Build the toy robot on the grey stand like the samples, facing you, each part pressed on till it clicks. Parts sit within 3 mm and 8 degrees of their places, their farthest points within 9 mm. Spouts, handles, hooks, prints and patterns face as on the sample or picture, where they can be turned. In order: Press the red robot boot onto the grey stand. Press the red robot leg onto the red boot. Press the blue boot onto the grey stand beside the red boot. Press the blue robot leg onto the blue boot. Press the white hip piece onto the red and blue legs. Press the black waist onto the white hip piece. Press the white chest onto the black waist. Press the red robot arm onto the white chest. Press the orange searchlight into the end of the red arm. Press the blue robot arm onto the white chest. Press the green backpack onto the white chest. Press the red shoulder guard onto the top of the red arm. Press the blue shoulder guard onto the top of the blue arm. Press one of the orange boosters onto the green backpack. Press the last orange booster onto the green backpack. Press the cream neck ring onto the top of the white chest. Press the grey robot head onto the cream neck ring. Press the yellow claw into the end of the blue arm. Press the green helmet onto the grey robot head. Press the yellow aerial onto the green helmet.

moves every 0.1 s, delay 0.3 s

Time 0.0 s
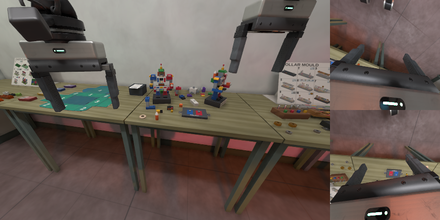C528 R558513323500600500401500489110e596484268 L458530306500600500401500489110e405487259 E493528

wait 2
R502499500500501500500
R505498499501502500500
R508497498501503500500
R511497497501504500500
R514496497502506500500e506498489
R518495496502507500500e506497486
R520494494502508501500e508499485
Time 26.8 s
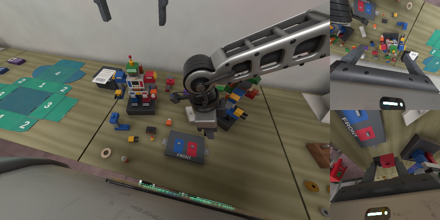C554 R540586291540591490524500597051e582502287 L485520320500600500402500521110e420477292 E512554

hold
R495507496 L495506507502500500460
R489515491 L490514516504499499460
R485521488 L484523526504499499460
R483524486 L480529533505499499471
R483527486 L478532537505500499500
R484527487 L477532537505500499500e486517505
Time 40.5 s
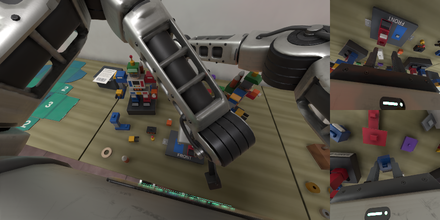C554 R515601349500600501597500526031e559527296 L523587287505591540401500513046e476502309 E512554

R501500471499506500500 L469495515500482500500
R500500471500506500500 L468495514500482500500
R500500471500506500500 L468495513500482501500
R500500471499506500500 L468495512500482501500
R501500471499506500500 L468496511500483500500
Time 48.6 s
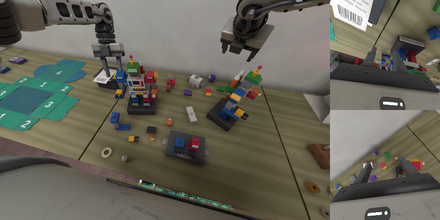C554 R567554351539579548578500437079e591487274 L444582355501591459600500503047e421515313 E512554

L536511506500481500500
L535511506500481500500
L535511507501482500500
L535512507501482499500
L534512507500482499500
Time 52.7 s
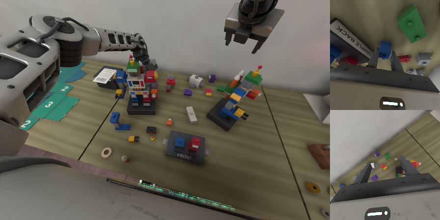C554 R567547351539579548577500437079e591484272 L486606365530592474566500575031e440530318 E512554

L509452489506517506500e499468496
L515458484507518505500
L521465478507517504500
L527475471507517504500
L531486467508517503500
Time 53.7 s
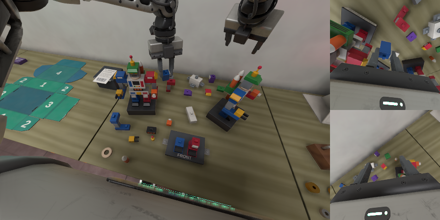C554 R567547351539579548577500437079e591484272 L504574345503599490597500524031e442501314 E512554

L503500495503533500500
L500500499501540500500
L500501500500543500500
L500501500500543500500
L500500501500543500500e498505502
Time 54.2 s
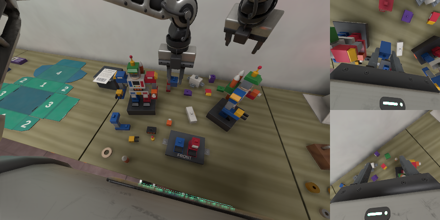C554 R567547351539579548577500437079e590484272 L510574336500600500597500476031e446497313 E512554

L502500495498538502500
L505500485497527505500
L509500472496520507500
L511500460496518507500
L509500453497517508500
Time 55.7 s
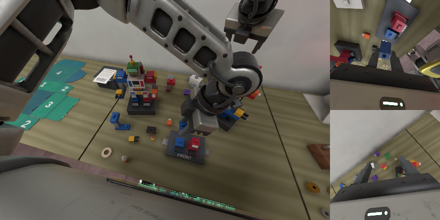C554 R567547351539579548577500437079e590485272 L514584289467594503492500400031e470500310 E512554

L500507501
hold
hold
hold
hold
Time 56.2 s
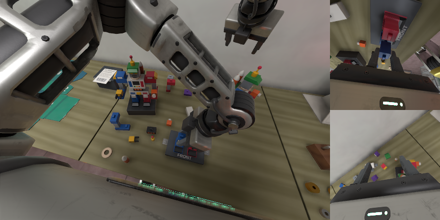C554 R567547351539579548577500437079e590484272 L514595287461591510475500403031e480507308 E512554

hold
R501499500
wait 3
L500502500
L500504501500501500500
L500507500
L500509500
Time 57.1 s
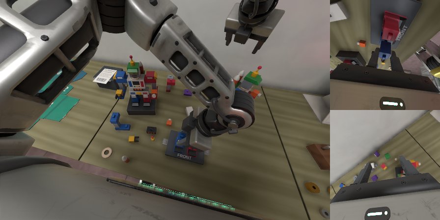C554 R567547351539579548577500437079e591484272 L514595287461591510476500403031e480507308 E512554

L501511500
L500513500
L500516500
L500520500e502518503
L500516500e499517504
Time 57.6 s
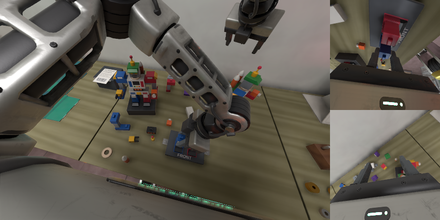C554 R567547351539579548577500437079e591485272 L514599287460591510475500403031e481509308 E512554

L501501501500500500500e500500500
Le501498499
hold
hold
hold
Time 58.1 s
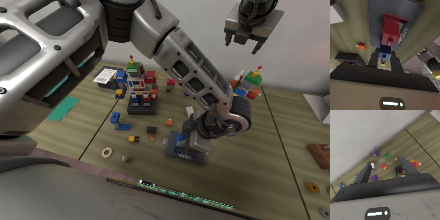C554 R567547351539579548577500437079e591485271 L514599287459591510475499403031e481511308 E512554

hold
L500500501
hold
L501499501500500499500
L501498501
L501497501
hold
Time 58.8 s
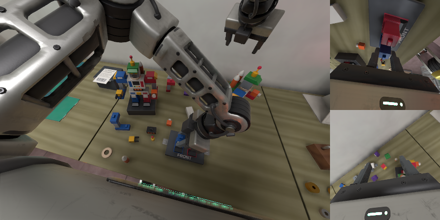C554 R567547351539579548577500437079e591484272 L514599287459591510475499403031e481511309 E512554

hold
L501497501500501499510
L501497501500500499508
L501498500500500500500
hold
L500495500
L499487500
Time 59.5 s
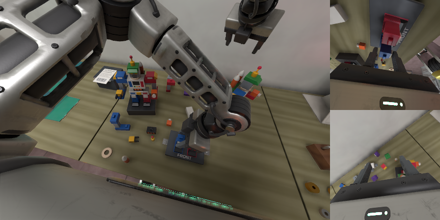C554 R567547351539579548577500437079e591484272 L514598287460591510475500403040e481510309 E512554

L499477502500498497500
L501468506499494492500
L502474517498492488540
L501491530497491486540
L503507538497491485537
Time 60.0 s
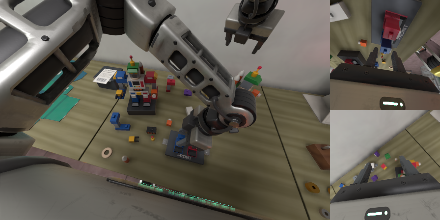C554 R567547351539579548577500437079e591484272 L514594287461591510475500403039e478507309 E512554

L507517541498491485500
L514521540499491486500
L521521537500491486500
L527521534501491485500
L530522531501491485500e500521504
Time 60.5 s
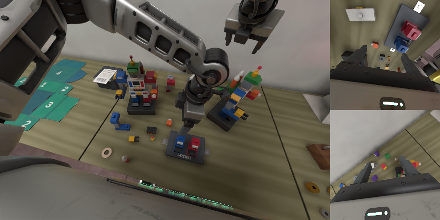C554 R567547351539579548577500437079e591484272 L516589303485599501492500400097e459507315 E512554

L527521525501492486500e502517502
L520518516502492487500e498516502
L512512508501493490500e494512502
Le497505501
hold
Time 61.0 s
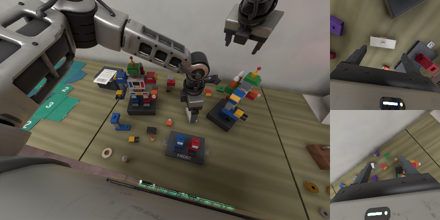C554 R567547351539579548577500437079e591485272 L529601321512599501509500400097e457518318 E512554

hold
hold
L500505499501500499500
L500511499
L499514499
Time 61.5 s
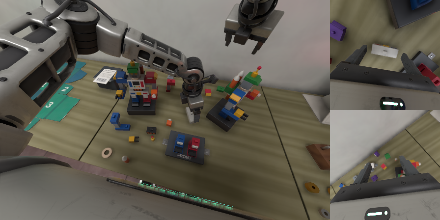C554 R567547351539579548577500437079e591485272 L532604323520598503515500401097e455522318 E512554

L500513499
L500511500
L500509500
L500506500
hold
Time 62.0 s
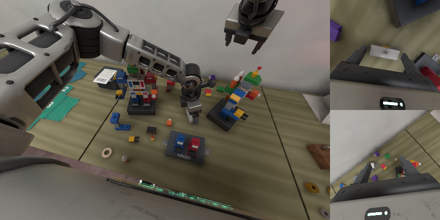C554 R567547351539579548577500437079e591485272 L532609322521598504515500401097e456524318 E512554

hold
L500500500500500500460
L500500500500500500460
L500500500500500500460
L500500500500500500490
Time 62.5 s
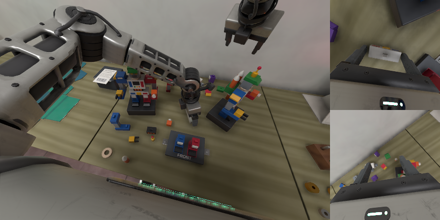C554 R567547351539579548577500437079e591485272 L532612322521598504515500401097e456526318 E512554

L500498500500501500490
L500490499500504501490
L499480496500508502500
L496471488500513504500
L494468480500517505500
L492471472500518506500
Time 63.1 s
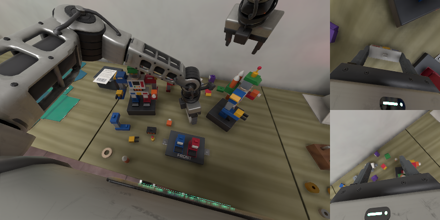C554 R567547351539579548577500437079e591485272 L532612322521598503514500401081e456525318 E512554

L491477467500518506500
L490481464501518505500e503480496
L489484463501519505500
L489486462501519505500
L490488463501518505500
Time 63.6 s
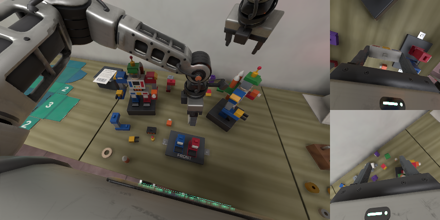C554 R567547351539579548577500437079e591485272 L529596311512599499483501401081e455515317 E512554

L491492469502518505500
L493495478502520505500
L497498489502529503500
L499500497501538501500
L500500500500543500500e499503501
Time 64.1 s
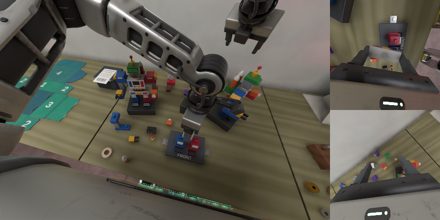C554 R567547351539579548577500437079e591484272 L523588291503600499450501413081e459507315 E512554

L500500500500543500500
L500500500500543501500
L500500500499542501500
L500500497494531500500
L499501493489520501500
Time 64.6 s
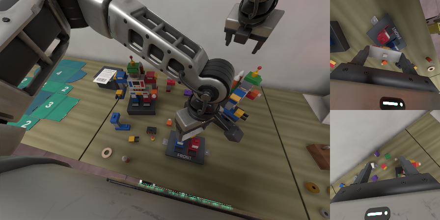C554 R567547351539579548577500437079e591484272 L522588288501600501406501465081e460508315 E512554

L498502492487515502500
L498504493487513502500
L498505495492508501500
L499505498
L500504500
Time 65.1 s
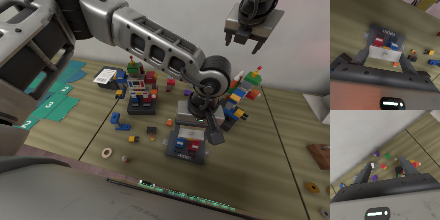C554 R567547351539579548577500437079e591485272 L522588286498599490401500514081e458514317 E512554

L500502500500500500500
L500500500
hold
hold
L500501500499500501500
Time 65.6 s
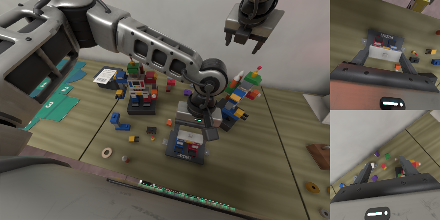C554 R567547351539579548577500437079e591485272 L521590285495598480403500524081e458518317 E512554

L500502500
L500505500499501500500
L500509500
L500511500
L500512500
L500515500
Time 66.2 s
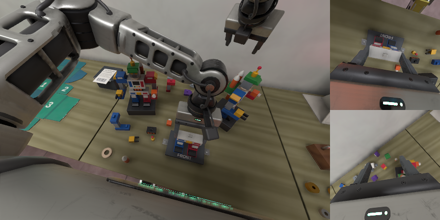C554 R567547351539579548577500437079e591485272 L521591285495598479403500525081e458519318 E512554

L500518500
L500515500
L500510500
L500505500e503498499
L500500500e502495499
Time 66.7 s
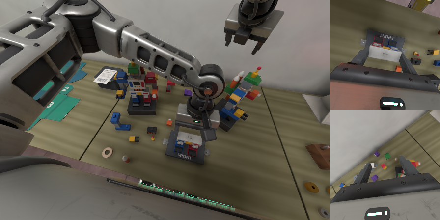C554 R567547351539579548577500437079e591485272 L522594285495598479403500525081e459521318 E512554

L500498500e500497500
L500497500
hold
hold
hold
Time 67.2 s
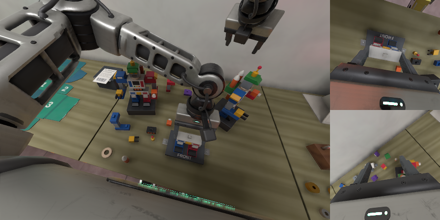C554 R567547351539579548577500437079e591484272 L521593285495598479403500525081e458519318 E512554

L500497500500500501510
L500497500500500501508
hold
hold
R498505503 L500496500
R494513508 L500488500501500500500
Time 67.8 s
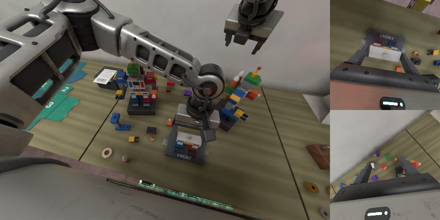C554 R567548351539579548577500437079e591485272 L521593285495598479403500525090e458519318 E512554

R490522515 L496484505502499499500
R486531520 L489485513504498499500
R484536524 L481493523505497499466
R483537525 L475503529504497499500
R483536524 L469510530504497499500
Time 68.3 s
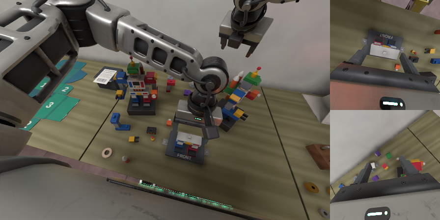C554 R566551353539579548577500436079e588488276 L521590285495598480403500525089e457516318 E512554

R483536524 L464513525505497499500
R484536524e480538519 L461513518505497500500
R484536524 L459513510505497500500e460500493
R484536523 L461518505505497499500e465502491
R484535523 L466526502505497499500
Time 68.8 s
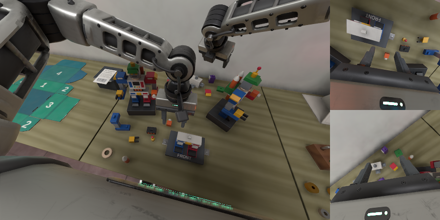C554 R556572367539579547577500436079e576502289 L506590299498599489402500519055e439515317 E512554

R487533519 L476528501504497500500
R492525512 L488524501504496500500
R496515506 L496517501503497500500
R499506502
R500502501
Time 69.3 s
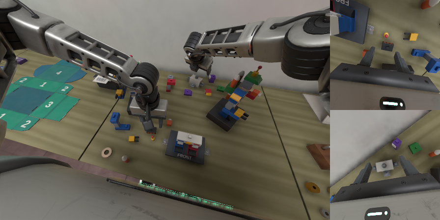C554 R548591379539579547577500436079e561522295 L488601302500600497401500513055e422518314 E512554

hold
hold
hold
L500505500
L499510499
L499513499
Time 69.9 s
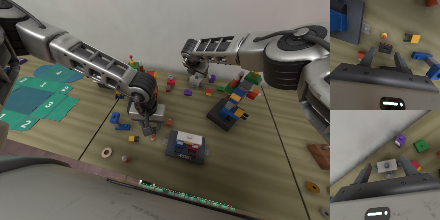C554 R547595381539579548577500437079e558527296 L487605303500600500401500511055e422520314 E512554

L500513499
L500511500
L500508500
L500505500
hold
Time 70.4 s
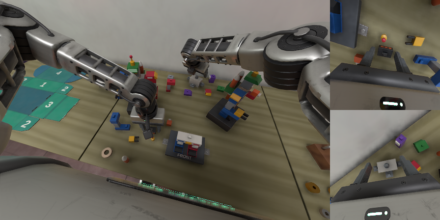C554 R547595381539579548577500437079e558526296 L487611302500600500401500511055e423523315 E512554

L500501500
L500500500500501500460
L500500500500501500460
L500500500500500500461
hold
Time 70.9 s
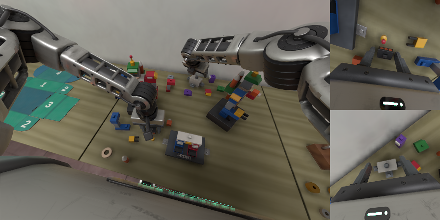C554 R547595381539579548577500437079e558526296 L487612302500600500401500511049e423525315 E512554

L500498500
L500489500500501500500
L501478499500502500500
L505468498500502500500
L510461495500503500500e505475499
L517461491500503500500
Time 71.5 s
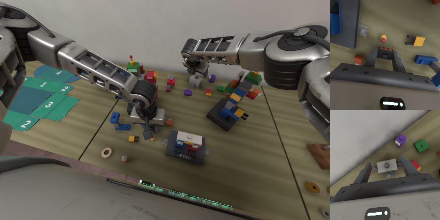C554 R547595381539579548577500437079e558526296 L487611302500600500401500512039e423524315 E512554

L524465488500503500500
L531473485500502500500
L535479483500502500500
L538485482500503500500
L539488482500503500500e545492502
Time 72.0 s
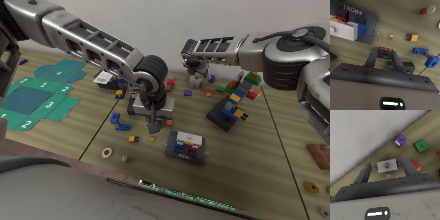C554 R547596381539579548577500437079e558527296 L495590298500600501401500517039e427513315 E512554

L539492481500502500500e546494499
L537495482500502499500e541497497
L526502487499503499500
L514507494500503500500
L505507498
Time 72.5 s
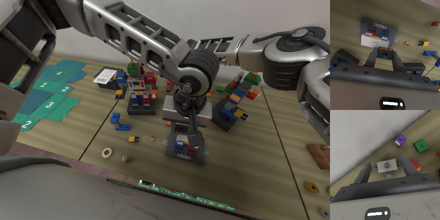C554 R547596381539579548577500437079e558527296 L516584288499600501402499521039e451508316 E512554

L502503499
hold
hold
hold
hold
R500505500 L499502500499500499500
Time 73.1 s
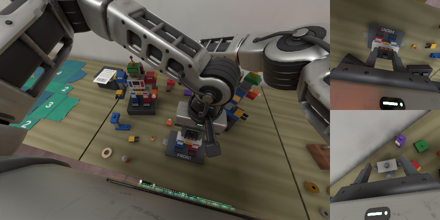C554 R547595381539579548577500437079e558527296 L522586285500600501403499524039e460510316 E512554

R500510499 L499504500
R500514499 L500507500499500500500
R500514500 L500509500
R500512500e501512498 L500511501
R500509500 L500513500
R501505500 L500515500
R500503501500500500460 L500518500
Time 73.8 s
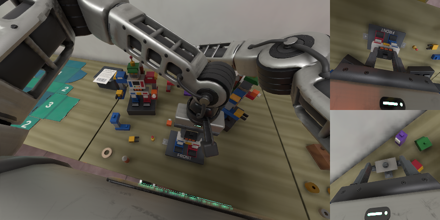C554 R547601381539579548577500437079e557530296 L521588285500600499403500524039e460511316 E512554

R501502501500500500460 L500514500
R501501501500500500460 L499510500
R501494501499500500490 L499505500
R501485501500500500490 L500500499
R500474501500500500490 L500498499
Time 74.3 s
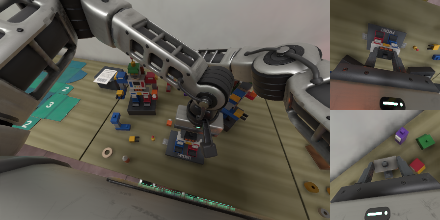C554 R547603381539578548577500437063e557533296 L522590286500600500403500524039e461512317 E512554

R499470500 L500497499
R500480499
R500493499
R500499500
hold
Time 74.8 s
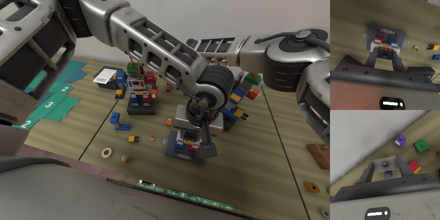C554 R547595381539579548577500437063e559527296 L521589285500600500403500524039e460512316 E512554

hold
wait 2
L500497500499500500510
L500497500499500500508
hold
L499500500
